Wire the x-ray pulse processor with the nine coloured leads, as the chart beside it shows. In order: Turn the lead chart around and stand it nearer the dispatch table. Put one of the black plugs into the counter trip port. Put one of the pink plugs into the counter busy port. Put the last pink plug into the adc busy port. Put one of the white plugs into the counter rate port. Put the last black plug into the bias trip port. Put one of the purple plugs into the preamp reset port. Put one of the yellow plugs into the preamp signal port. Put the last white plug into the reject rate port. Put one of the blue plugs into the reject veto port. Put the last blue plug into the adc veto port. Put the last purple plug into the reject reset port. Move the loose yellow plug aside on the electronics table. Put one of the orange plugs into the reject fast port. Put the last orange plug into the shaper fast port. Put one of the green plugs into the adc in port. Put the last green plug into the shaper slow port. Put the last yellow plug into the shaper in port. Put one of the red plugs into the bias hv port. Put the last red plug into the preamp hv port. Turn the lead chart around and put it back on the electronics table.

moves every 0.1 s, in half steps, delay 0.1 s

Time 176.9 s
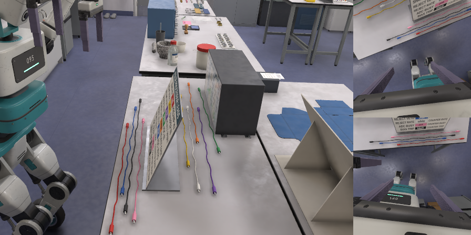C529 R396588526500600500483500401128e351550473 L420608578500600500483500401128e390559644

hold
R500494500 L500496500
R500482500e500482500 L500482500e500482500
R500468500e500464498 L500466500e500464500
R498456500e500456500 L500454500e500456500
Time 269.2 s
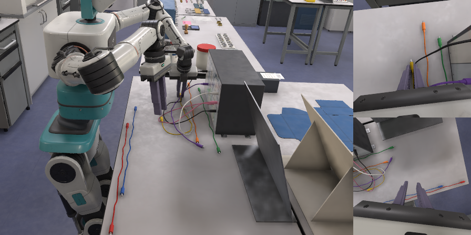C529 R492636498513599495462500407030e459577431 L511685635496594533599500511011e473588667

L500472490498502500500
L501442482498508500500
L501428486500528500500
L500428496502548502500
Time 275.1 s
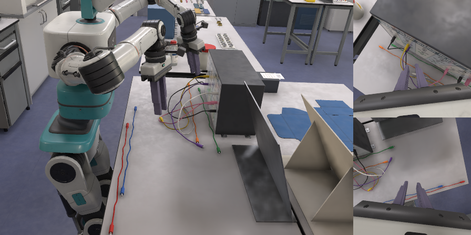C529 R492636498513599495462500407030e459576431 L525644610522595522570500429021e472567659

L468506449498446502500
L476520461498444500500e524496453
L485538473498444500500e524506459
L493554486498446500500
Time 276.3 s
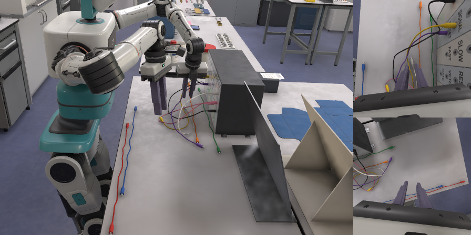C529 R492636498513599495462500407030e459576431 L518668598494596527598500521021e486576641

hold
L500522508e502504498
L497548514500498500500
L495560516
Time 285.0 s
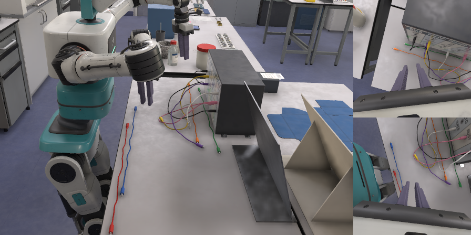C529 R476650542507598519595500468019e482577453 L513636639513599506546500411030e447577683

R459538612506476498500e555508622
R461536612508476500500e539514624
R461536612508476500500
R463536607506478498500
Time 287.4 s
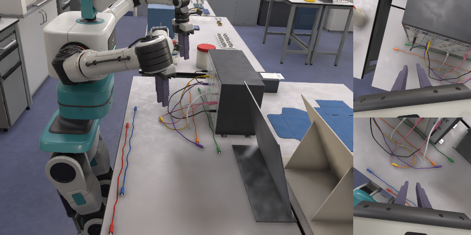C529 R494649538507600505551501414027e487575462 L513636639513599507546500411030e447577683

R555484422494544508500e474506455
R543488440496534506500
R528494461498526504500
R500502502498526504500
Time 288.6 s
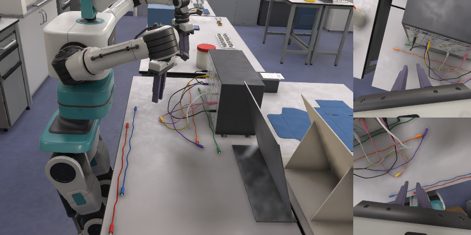C529 R484652555490599504455499411027e491571476 L513636639513599507546500411030e447576683

R438516597510556506500e505486574
R438518595510556506500e499486576
R440522594510554506500e495488578
R446534584512552507500e491492578
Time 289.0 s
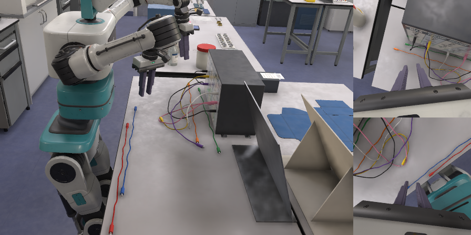C529 R470656576489598513422500437027e492568494 L513636639512599507546500411030e447577683

R455546570512548505500e491496570
R470550547508532502500e494504554
R485544527504514502500e496510536
R495524512504504500500e499508516
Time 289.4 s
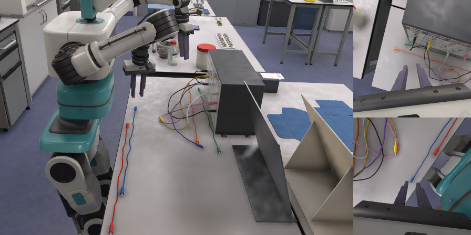C529 R461666589491597521407499463027e490567510 L513636639513599507546500411030e447576683

R500506504
hold
R500500500500500500500
R500504500
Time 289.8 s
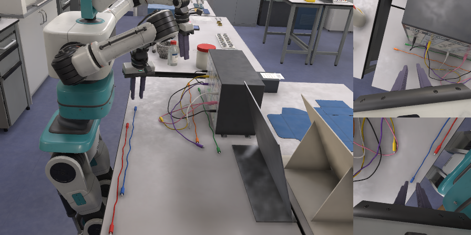C529 R461668590491597522407500463027e490568512 L513636639513599507546500411030e447576683

R498524506
R494546510500502500500
R491560514
R493562516
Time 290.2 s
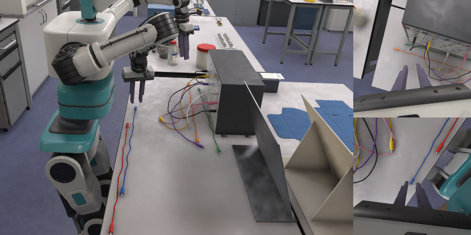C529 R460675591491597522407500464027e491571515 L513636639513599507546500411030e447577683

R495552512
R498536508e503526516
R500518504e504518504
Re502506500
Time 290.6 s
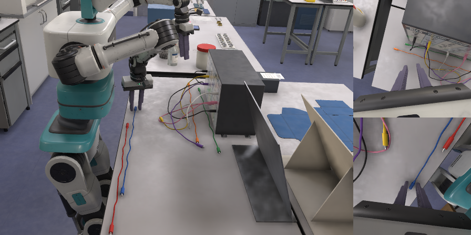C529 R459685593491597522407500464027e491577521 L513636639513599507546500411030e447576683

R500502500500502500500
R500502500500502500473
hold
hold
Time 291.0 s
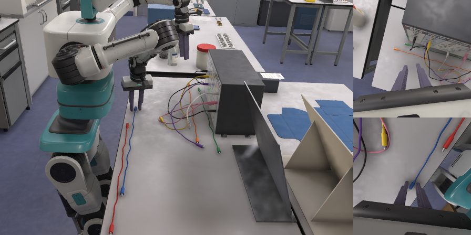C529 R459685593492597522406500465027e491578522 L513636639513599507546500411030e447576683

hold
hold
hold
hold
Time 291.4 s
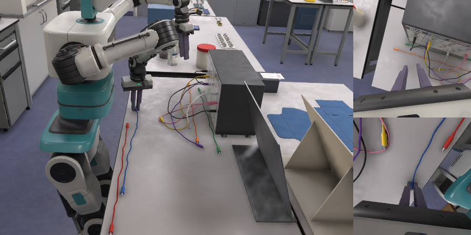C529 R459685593492597522406500465011e491578522 L513636639513599507546500411030e447576683

hold
R506472494500502500500
R514440489500508500500
R540418492500528502500
R564408499500548504500
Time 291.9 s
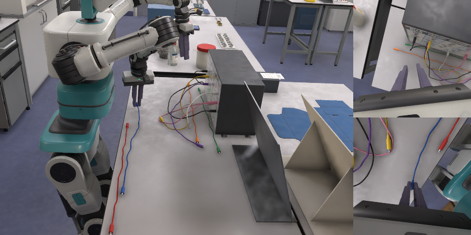C529 R461676592493597523404500471011e491574518 L513636639513599507546500411030e447576683

R578406501500558506500
R580406501500560504500
R580404501500560504500
R580406503500560504500
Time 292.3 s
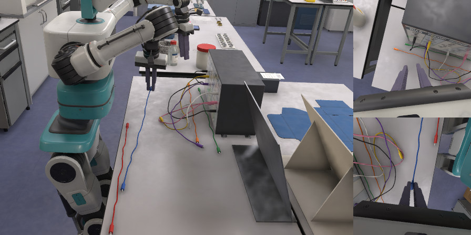C529 R479655592500597525401496514011e490564507 L513636639513599507546500411030e447576683

R584418504500560504500
R592434502502560502500e480470497
R606460503502560502500e490486508
R618484503502560502500e499504520
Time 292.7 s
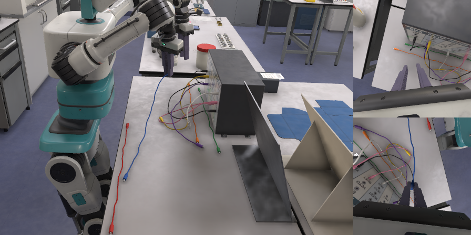C529 R498639593508597524418493557011e486557503 L513636639513599507546500411030e447577683

R622500503504560502500
R618510503504560500500
R596536502504560498500
R572568503504558498500
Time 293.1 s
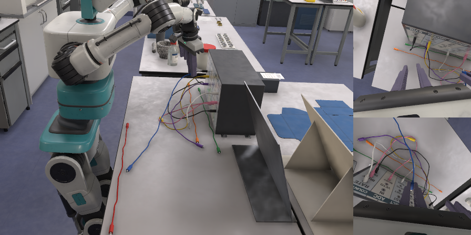C529 R524639593515597520453489588011e487560509 L513636639513599507546500411030e447577683

R552592502504556498500
R536602502504552498500
R528586501502534498500e515552525
R522560503502516498500e520554509
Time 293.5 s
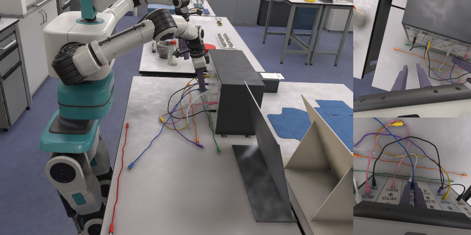C529 R535659593522596515491487599011e489568518 L513636639513599507546500411030e447577683

R514532503
hold
R498502500
hold
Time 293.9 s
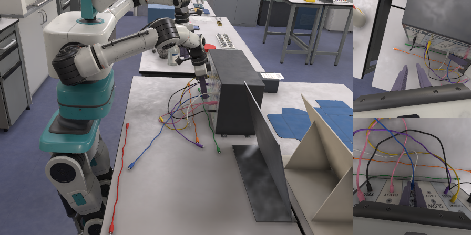C529 R537665594524596515496486599011e491576519 L513636639513599507546500411030e447577683

hold
hold
R506498500
R512498503
R516500503
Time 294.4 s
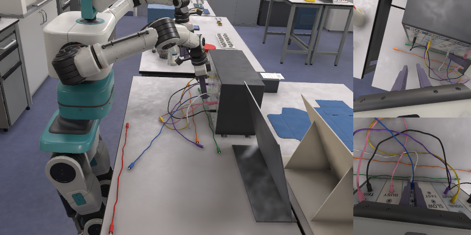C529 R538665593524596515495486599011e491576519 L513636639513599507546500411030e447577683

R518502501
R522500501
R528498499
R530498499
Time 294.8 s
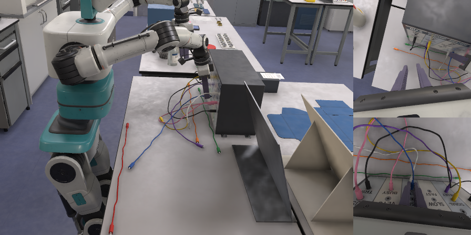C529 R540665594522596515495486599011e492579520 L513636639513599507546500411030e447577683

R530498499
R516498499
R510498498500502494500
R502498498
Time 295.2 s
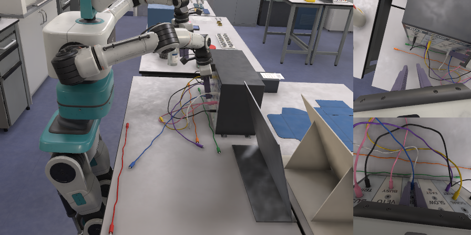C529 R541665594522597515495486599011e492580521 L513636639513599507546500411030e447577683

R498498498
R496498498
hold
hold
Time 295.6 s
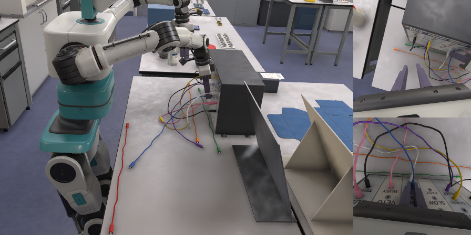C529 R541665594524596515496486599011e492578520 L513636639512599507546500411030e447577683

R496498498500500500510
hold
hold
hold
hold
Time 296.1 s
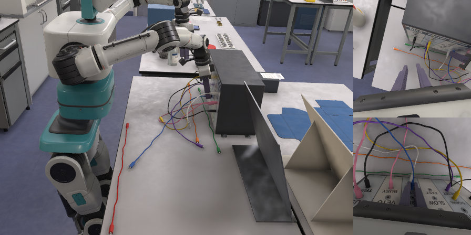C529 R541665594524596515495486599011e492578520 L513636639512599507546500411030e447577683

hold
hold
hold
hold
hold
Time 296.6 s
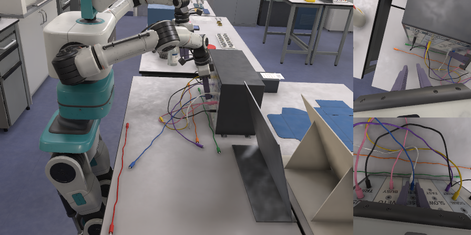C529 R541665594524596515496486599021e492578520 L513636639513599507546500411030e447577683

R492468496500498502500
R482434493498496504500
R474406493498488506500
R464396488496480510500
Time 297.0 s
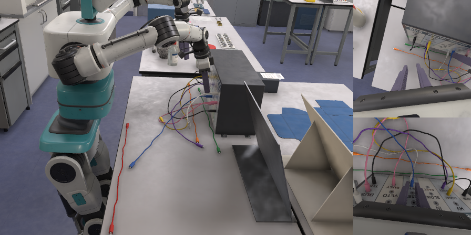C529 R538655593522597515493487599021e491574518 L513636639513599507546500411030e447577683

R452410460493474514500
R437434429493472516503
R434466403493472516500
R433490391491474514500
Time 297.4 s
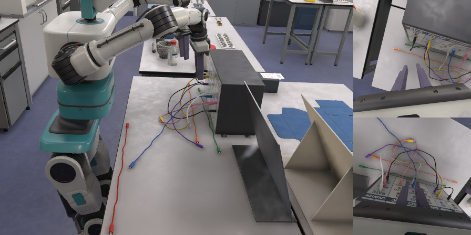C529 R527637582510598514475489596021e489564507 L513636639513599507546500411030e447577683

R433500387491476514500e488480399
R431502387491476514500
R431502385489476514500
R433502385489476514500
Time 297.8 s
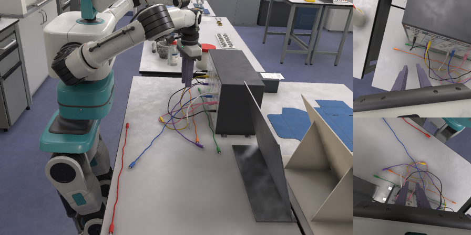C529 R512637557500600509458492590024e487559484 L513636639513599506546500411030e447577683

R433502385489476512500
R431502385487476511500
R431502387487476511500e461504420
R431508389487476511500e457510424
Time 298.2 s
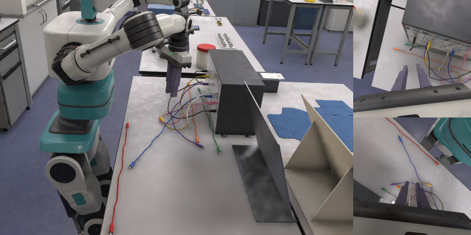C529 R498637532492600501443495582024e480560463 L513636639513599506546500411030e447577683

R433528391486476511500e463522430
R436552397486476511500e471532439
R442572409486476509500
R445584418486476507500
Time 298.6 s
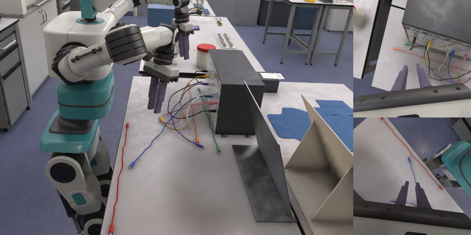C529 R484645509486599490429497570024e471564447 L513636639513599507546500411030e447577683

R449586426488478507500
R455580434490480506500
R466566453492486504500e497528486
R479550471494492502500
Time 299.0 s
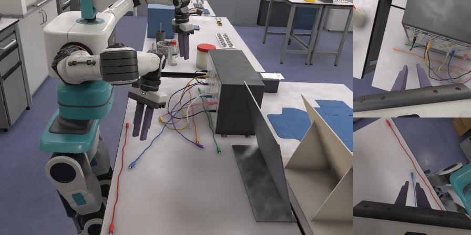C529 R473663494484597479419499558024e468574438 L513636639513599507546500411030e447577683

R491528488
hold
hold
hold
R498524496e502528490
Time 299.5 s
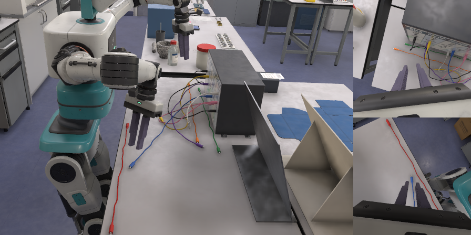C529 R471668491484596477417500556024e469577438 L513636639513599507546500411030e447577683

R494548490500498500500e505546486
R491562486500496500500e505548488
R491562488500496500500e503550488
R492550492e500542490
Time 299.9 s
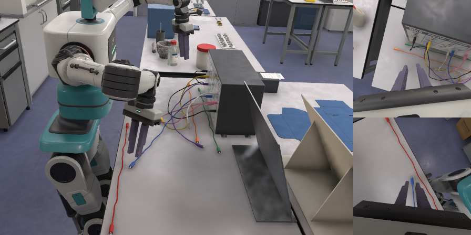C529 R470677489485596477417500555024e470585436 L513636639513599507546500411030e447577683

R496534494e496532490
R498518496
hold
hold
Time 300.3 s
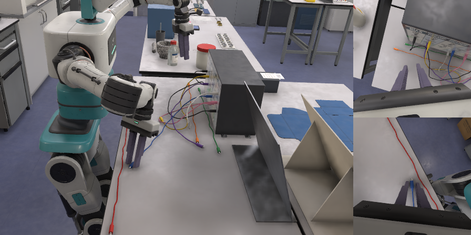C529 R469685488485596477416500555024e470592434 L513636639513599507546500411030e447577683

R500500500500500500476
hold
hold
hold
hold
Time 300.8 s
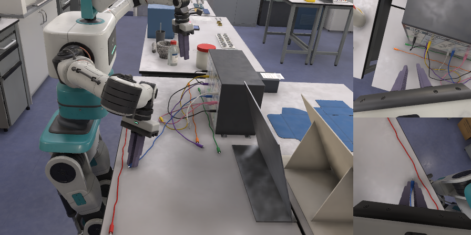C529 R469685488485596477416500555011e470592434 L513636639513599507546500411030e447577683

hold
R506472508500498500500
R515442521500492500500
R528424539500476500500
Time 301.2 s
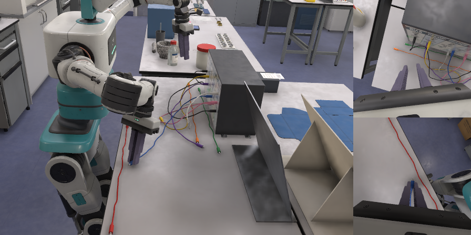C529 R470681489485596477415500553011e470591435 L513636639513599507546500411030e447577683

R542416556500458500500
R549412564500448500500
R551412566500444502500e539440568
R551412566500444502500e529440567
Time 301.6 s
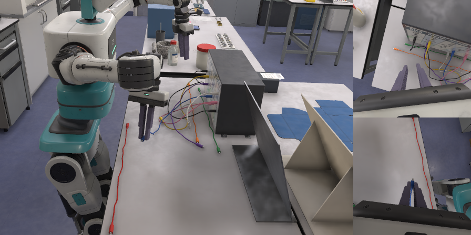C529 R479662501494596473403500523011e478581445 L513636639513599507546500411030e447577683

R553412568500444500500
R555416570500444500500
R557422574500444500500
R563444583500442500500
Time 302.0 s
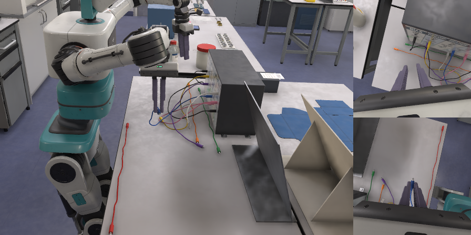C529 R491643517505596473402500480011e483569459 L513636639513599507546500411030e447577683

R570468593500442498500
R576488597500442498500e529500579
R578498599502442500500e525506577
R578502601502444498500
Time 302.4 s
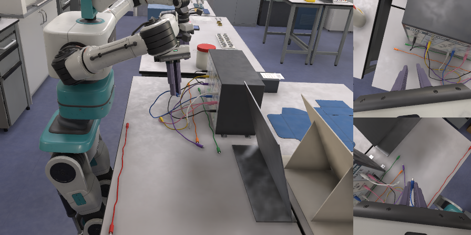C529 R506636537515596477420499440011e489567476 L513636639513599507546500411030e447576683

R578502601502444498500
R580502601502442498500
R580504601502442498500
R576510595502442496500
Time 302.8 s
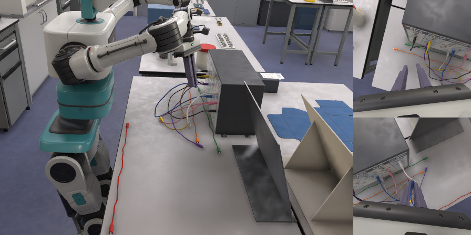C529 R523636560523596486453499412011e493570493 L513636639513599507546500411030e447576683

R568522585502442496500
R546554556502444498500
R525580527502450498500 L500500500
R520576509502468498500
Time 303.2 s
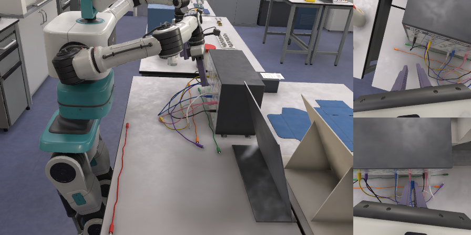C529 R535645575527596497494499400011e495578505 L513636639513599507546500411030e447576683

R520556501502486498500
R514530501
R504510500500500500500
hold
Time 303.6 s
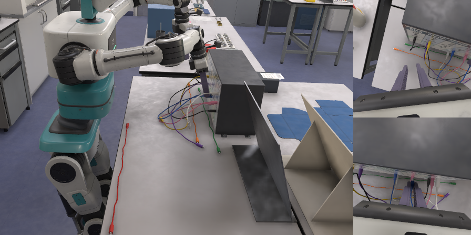C529 R538655576528596501504500400011e497585503 L513636639513599507546500411030e447577683

R500500500
hold
R506500500
R512500503
R516500503
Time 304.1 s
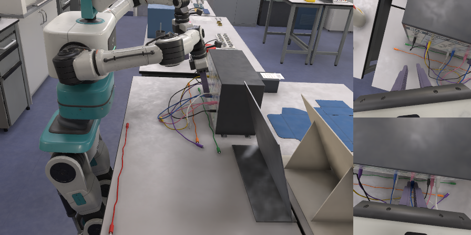C529 R538655576528596501504500400011e497585504 L513636639513599507546500411030e447577683

R518500501
R522500499
R528500499500500498500
R528500499
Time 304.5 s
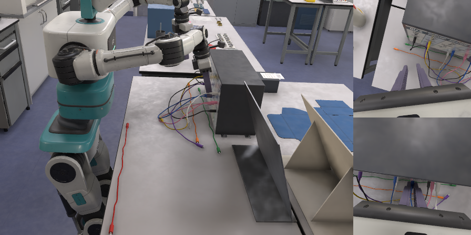C529 R541655576526596501504500400011e497586505 L513636639513599507546500411030e447577683

R528500499
R516500499
R508500498
R502500498
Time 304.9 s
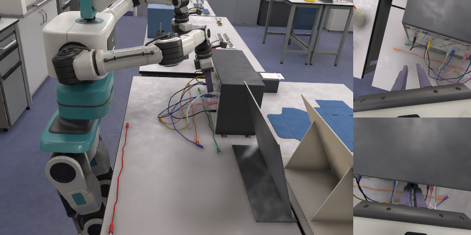C529 R542655576526597501505500400011e497586506 L513636639513599507546500411030e447577683

R496500498
hold
hold
R496500498500500500510
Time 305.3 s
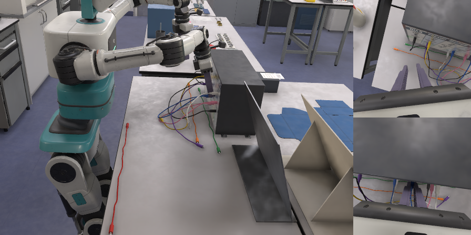C529 R542655576528596502505500400011e497586505 L513636639512599507546500411030e447577683

hold
hold
hold
R498498500
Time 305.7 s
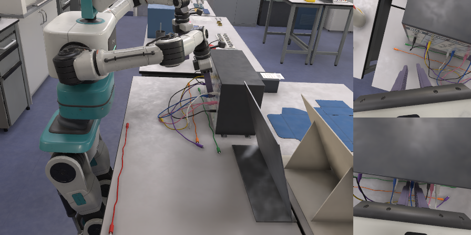C529 R542655576528596502505500400021e497586505 L513636639513599507546500411030e447577683

hold
hold
hold
R494472500
R488442495500502502500
